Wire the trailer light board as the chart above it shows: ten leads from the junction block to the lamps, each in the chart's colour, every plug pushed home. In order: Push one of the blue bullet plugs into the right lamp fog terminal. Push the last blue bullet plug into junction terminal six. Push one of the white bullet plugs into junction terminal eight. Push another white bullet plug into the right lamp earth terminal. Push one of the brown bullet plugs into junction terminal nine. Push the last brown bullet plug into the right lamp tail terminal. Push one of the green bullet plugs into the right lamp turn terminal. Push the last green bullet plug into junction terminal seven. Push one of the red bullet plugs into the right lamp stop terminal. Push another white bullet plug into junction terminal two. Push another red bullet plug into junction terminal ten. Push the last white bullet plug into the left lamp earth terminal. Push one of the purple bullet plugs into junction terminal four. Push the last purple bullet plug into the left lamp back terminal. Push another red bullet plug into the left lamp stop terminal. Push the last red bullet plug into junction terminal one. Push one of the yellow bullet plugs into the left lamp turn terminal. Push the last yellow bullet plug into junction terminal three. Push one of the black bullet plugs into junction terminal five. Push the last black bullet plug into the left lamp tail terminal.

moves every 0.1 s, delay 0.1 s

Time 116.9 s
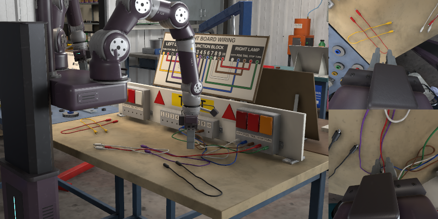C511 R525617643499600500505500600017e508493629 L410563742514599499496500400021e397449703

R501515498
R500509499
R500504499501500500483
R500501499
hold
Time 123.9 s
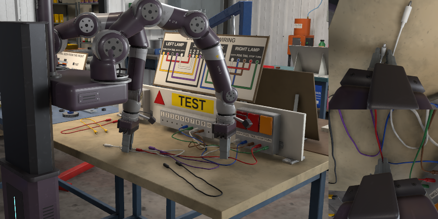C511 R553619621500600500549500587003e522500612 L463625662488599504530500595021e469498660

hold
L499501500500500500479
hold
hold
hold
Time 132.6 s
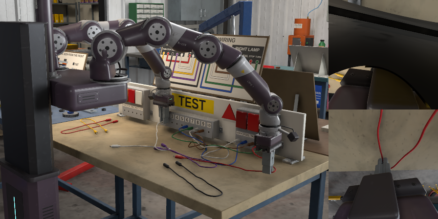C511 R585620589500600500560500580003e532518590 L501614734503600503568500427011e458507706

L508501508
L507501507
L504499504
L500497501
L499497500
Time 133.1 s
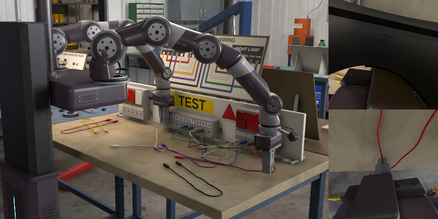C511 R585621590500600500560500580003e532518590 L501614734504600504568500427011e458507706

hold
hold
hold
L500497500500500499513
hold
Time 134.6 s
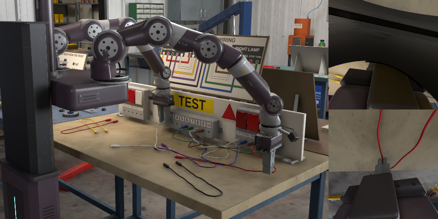C511 R585621590500600500560500580003e532517590 L501613734505600505568500427023e458505705

L493471470502500499500
L495476456503500497500
L497484452504497495500
L499492456505494495500
L499497465505491496500
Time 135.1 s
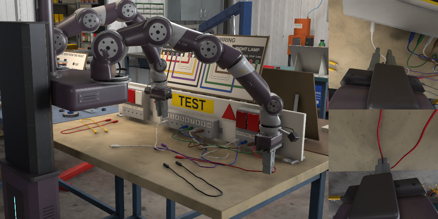C511 R585621589500600500560500580003e532517590 L499602715511599510570500429021e458488695

L499498474504489497500
L499498480503487497500
L499498481503486497500
L499498479504483497500
L499498475505480497500
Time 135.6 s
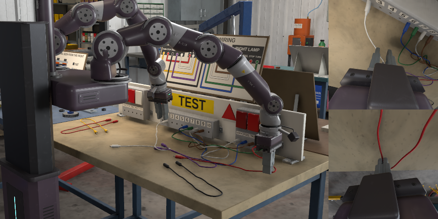C511 R585621590500600500560500580003e532517590 L500601701513597522586500449021e460484680

L499498469507473497500
L500498463508466498500
L500499459508462499500
L499502460508462499500
L498507473506469500500
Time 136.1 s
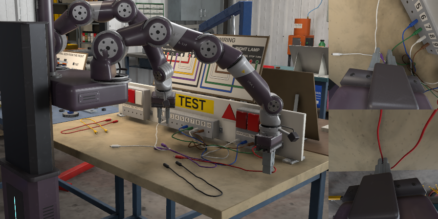C511 R585621589500600500560500580003e532517590 L500601683500593537600500500021e462488664

L497510488502480500500
L497507498500490500500
hold
hold
hold
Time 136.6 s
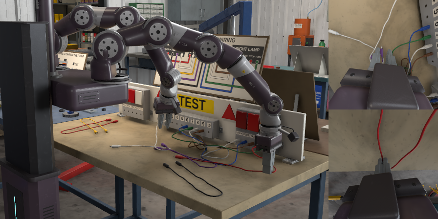C511 R585621590500600500560500580003e532517590 L500604678489591539597500526021e465495658

hold
L501503491496495497500
L503506482492489495500
L505508475488485493500
L506509471486482492500
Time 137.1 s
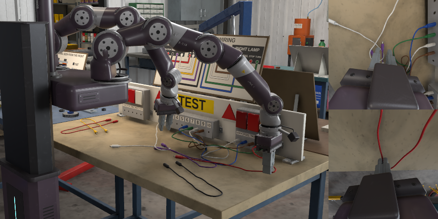C511 R585621590500600500560500580003e532517590 L501606673490594531593498535021e465495658

L507510469485480492500
L508509470485481492500
L507508473486483492500
L505506478488486493500
L502503487493492496500
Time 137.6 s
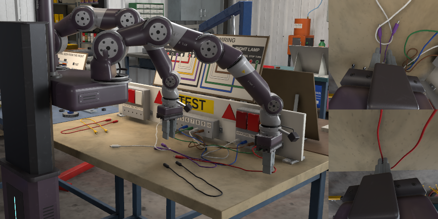C511 R585621590500600500560500580003e532517590 L505611658498600505577499564021e466497658

L500500496497497498500
hold
hold
hold
hold
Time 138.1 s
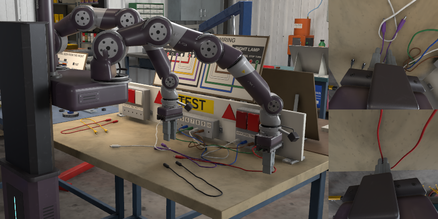C511 R585621590500600500560500580003e532517590 L506611656500600500574500568021e466497658

L499510497500500500496
L499520496500499500500
L499524496
L499522498
L498518499
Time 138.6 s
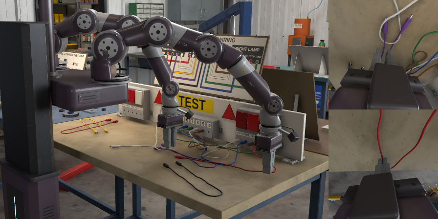C511 R585621590500600500560500580003e532517590 L506620655500600500573500568017e467503658

L498512500
L499506500
L499501500
hold
L498499500500500500483
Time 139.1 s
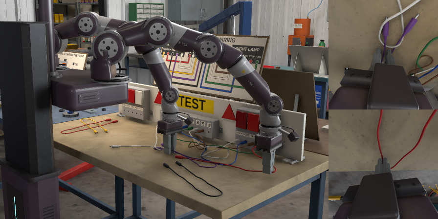C511 R585621590500600500560500580003e532517590 L506624655500600500573500568017e468509657

hold
L499499500
hold
hold
hold
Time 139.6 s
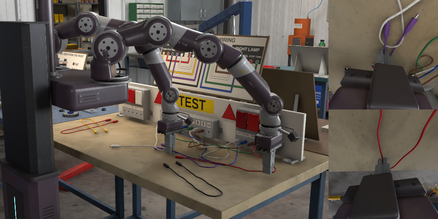C511 R585621590500600500560500580003e532517590 L506624655500600500573500568003e468509657

L502490498
L504481495
L501477490500498500500
L494478486500496500500
L484484481500491500500
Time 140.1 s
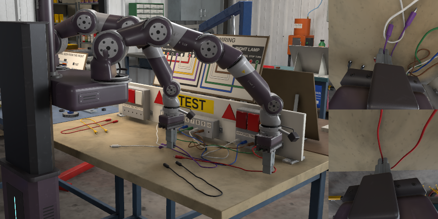C511 R585621590500600500560500580003e532517590 L507617652500600500572500570003e467504656

L475493476500488500500
L471506475500486500500
L473516477500487500500
L480521483499490500500
L487521489499493500500
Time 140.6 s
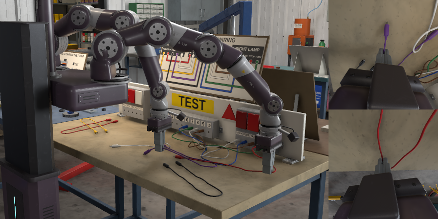C511 R585621589500600500560500580003e532517590 L495619640500600501555499583003e464499647

L492515495
L497507499500499500518
L499502500
hold
hold
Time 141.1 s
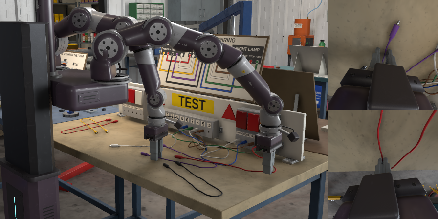C511 R585621590500600500560500580003e532517590 L493625638500600500551500586021e464504645

L499497500
L499490500
L498481500
L498467500
L499456500
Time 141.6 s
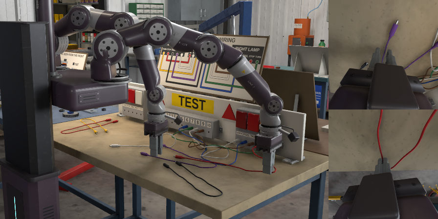C511 R585621590500600500560500580003e532517590 L493617638500600500551500586021e462497645

L499454500
L499460500
L499475500
hold
hold
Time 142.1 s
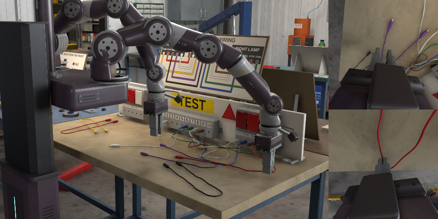C511 R585621590500600500560500580003e532517590 L493601638500600500551500586021e458484646

hold
R498506500 L489495512500505500500
R498512500500500500518 L479490525500511500500
R498509501 L470485536500519500500
R499502501 L463483543500526500500
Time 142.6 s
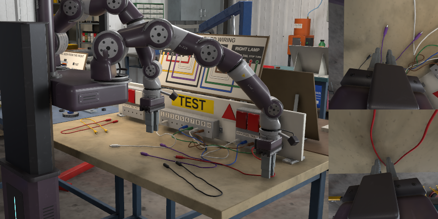C511 R585624589500600500560500580021e532520590 L488599644500600500560500580021e456480649

R499496500 L461482547500530500500
R498492500 L461482547500531501500
R499486500 L461482546500532501500
R498480500 L461483545500533500500
R496475502 L462483544501533500500
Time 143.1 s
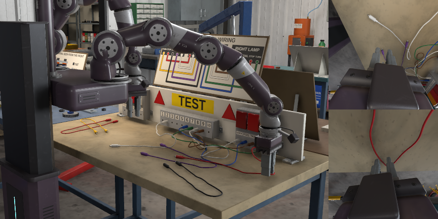C511 R585621590500600500560500580021e532519590 L468590669500600499593500536021e446467666

R490473506 L463484543501534501500
R477472515500499501500 L465484542500534501500
R462473526501498502500 L466485541500533500500
R452481534502497503500 L466485540501533500500
R447490537503497505500 L466485540501533501500
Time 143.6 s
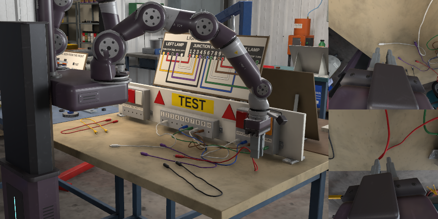C511 R574607598500600501559499581021e528500594 L450581691501600499597499476021e431459681

R445496537504497506500 L468485539501532501500
R445498538504497507500 L468485539501532500500
R445499538504497507500 L467485540501531500500
R445500538505496507500 L467485541502530500500
R445500539505496507500 L467486540503529499500
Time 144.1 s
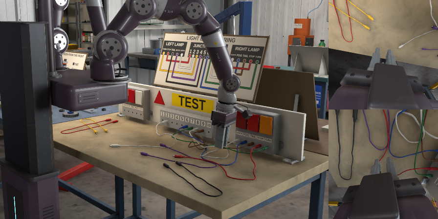C511 R546606617490599507555500584021e520489605 L434574712501600499568498427021e416453690

R445500538504497506500 L468486539503528498500
R445502538504497506500 L470486537503526497500
R447505536503497505500 L471486535503525497500
R459508527502498503500 L472487534503526496500
R472510517502499502500 L474488532502525495500
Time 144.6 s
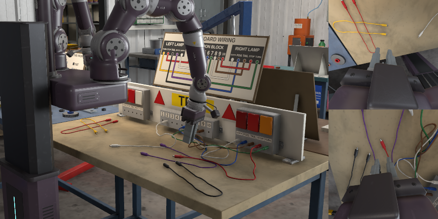C511 R518608637481598511550501587021e510486618 L418567732508600501525499403021e403451695

R486507508 L479490526501521495500
L485493518501516497500
R499500500 L492496509501509499500
hold
L500498499501501500500
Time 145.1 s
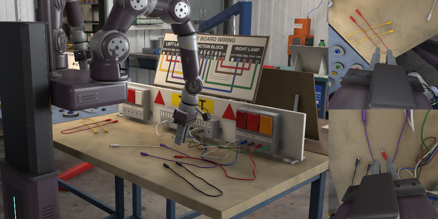C511 R513610640479597512549500587021e507488622 L410563742514599499496499400021e396452700

R500499499
L499499499
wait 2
R500500499
hold
R500500499
hold
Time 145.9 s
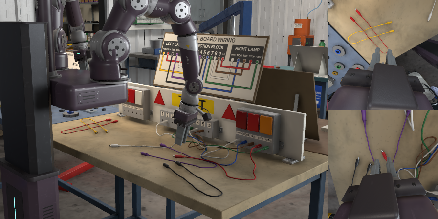C511 R514610640479597512549500587021e508488622 L410563742514599499496500400021e396452699

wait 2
R500505500500492501500
R501512502500485501500
R501515503500483500500 L500500499
R501515502500485500500
R500517500501490500500
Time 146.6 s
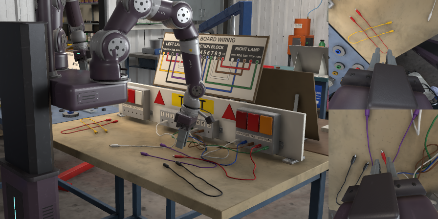C511 R514615641476597508534500594021e509493624 L410563742514599499496500400021e396452700

R499520499
R499518499
R500513499 Le502495504
R500508499 L500499499
R500505499
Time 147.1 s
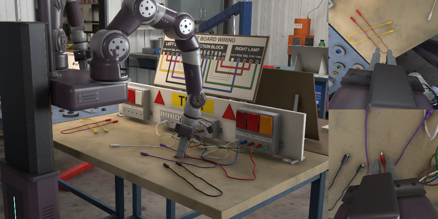C511 R514624641475597507525500597021e511502626 L410563742514599499496500400021e396452700

hold
R499502499500500500479
hold
hold
hold
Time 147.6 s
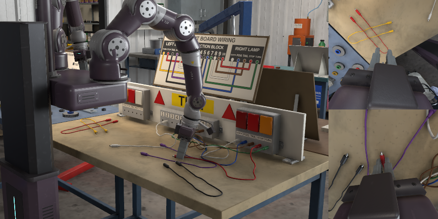C511 R514625641476597506525500597011e512503626 L410563742514599499496500400021e396452700

hold
hold
R501487503
R502471505500502499500
R505460511498513494500
R508459517496524490500
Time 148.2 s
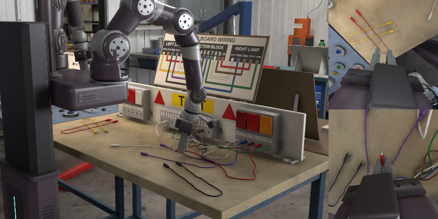C511 R515617643478597507529500596011e510497626 L411563742514599499496500400021e396452700

R509468519495527489500
R509480518494525491500
R509488516494524493500
R509491515495525495500
R510493518497530497500
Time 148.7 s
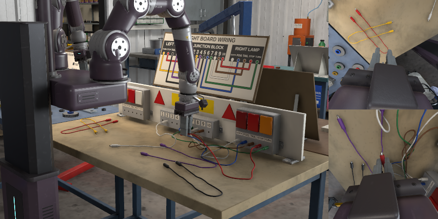C511 R521604653498600501572500569011e503482634 L410563742514599499496500400021e396452700

R511493521498537498500
R512495522499542499500
R512498524501544500500
R513501525502545500500
R514503525503545500500
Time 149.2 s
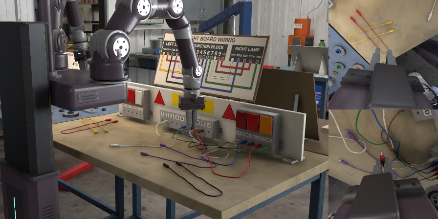C511 R526603664500600500600500510011e503484639 L410563742514599499496500400021e396451700

R514506525507544498500
R515509526511543496500
R516513525514539493500
R517517523513532491500
R514518518509521493500
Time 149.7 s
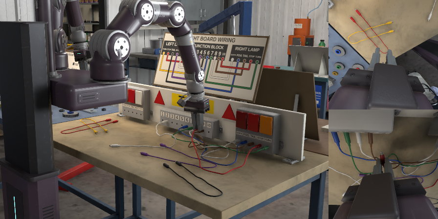C511 R535608678511599513579499438011e504491643 L410563742514599499496500400021e396451700

R509515512505511496500
R505509506503505498500
hold
hold
hold
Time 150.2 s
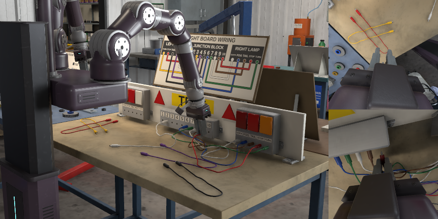C511 R538614683518597517568500426011e504499646 L410563742514599499496500400021e396451700

hold
hold
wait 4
R503498502
R507498505
R507499505
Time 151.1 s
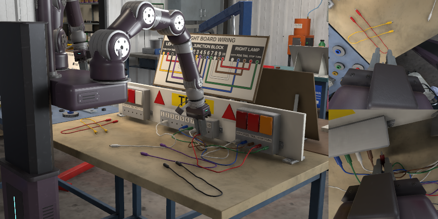C511 R539614684518597517568500427011e505499646 L410563742514599499496500400021e396451700

R506499504
R507498505500500500500
R508497506
R510496508
R512495509
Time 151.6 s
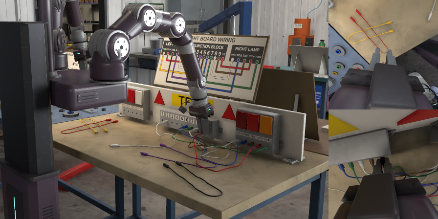C511 R541614686517597515568500427011e505501647 L410563742514599499496500400021e396451700

R512497509
R510500508
R509502507
R509502506
R505500503
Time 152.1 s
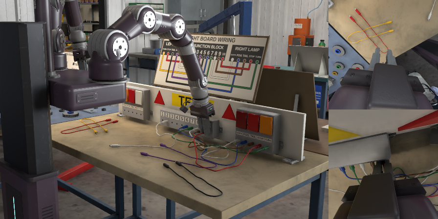C511 R542614687517597515568500427011e506503647 L409563742514599499496500400021e396452700

R501498499
R500497499
R500497499
hold
hold
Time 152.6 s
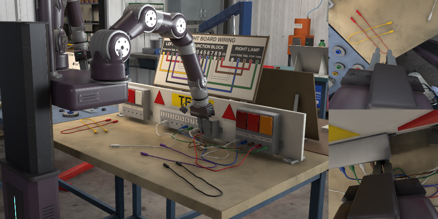C511 R542614687517597516568500427011e506501647 L411563743514599499496500400021e396452700

R501497499501500499513
hold
hold
hold
hold
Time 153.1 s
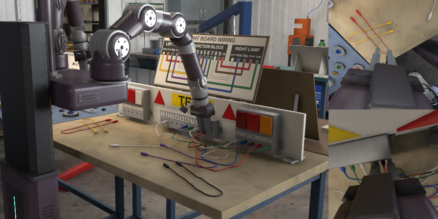C511 R543613687518597517568500427024e506501647 L410563742514599499496500400021e396451700

hold
R493487496500500500497
R484474492500498500500
R473465491500491500500
R463464489500482500500
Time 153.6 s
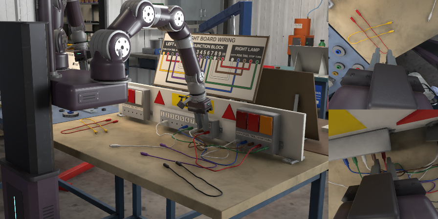C511 R538607685518597517570500428021e504495646 L410563742514599499496500400021e396451700

R460469490500478500500
R462476492501477500500
R462481493501476500500
R460483493501474500500
R456485493502469500500
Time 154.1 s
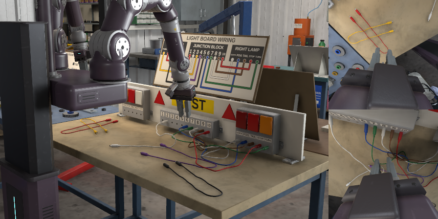C511 R518593681511596525592499462021e492478639 L410563742514599499496500400021e396452700

R453487492502465500500
R451490493503461501500
R450494494503458501500
R451499495503456502500
R452504496503456502500e489507497
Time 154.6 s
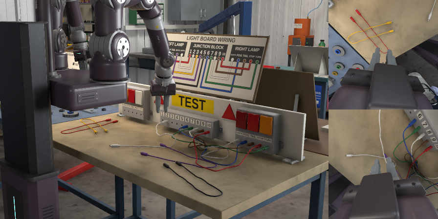C511 R494588678492595530596499528021e478476627 L410563742514599499496500400021e396452700

R452508497503456503500e493508507
R452513498503457504500 Le500499501
R451519499502456504500
R450524499502456504500e492523525
R450530499502457503500e489528530 Le500501501
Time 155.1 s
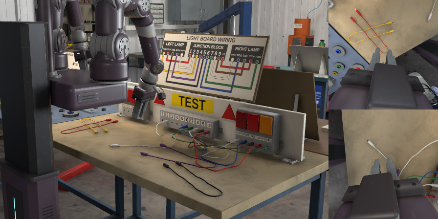C511 R468595677467593517547500588021e473483630 L410563742514599499496500400021e396451700

R453532500501460503500
R464528499501470502500
R476521499501482502500
R489511498501492501500
R496503498
